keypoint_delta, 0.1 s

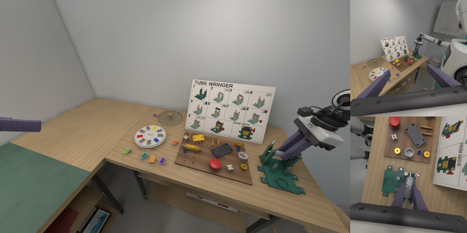R 448 407 303, -19 98 6, 29 0 96, 23. L -278 147 134, 86 38 35, 46 -25 -85, 128. Base. Camera 489, 0 58 81, 100 0 0

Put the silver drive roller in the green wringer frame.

R500511500507501522493501478 L500500500 B500500500
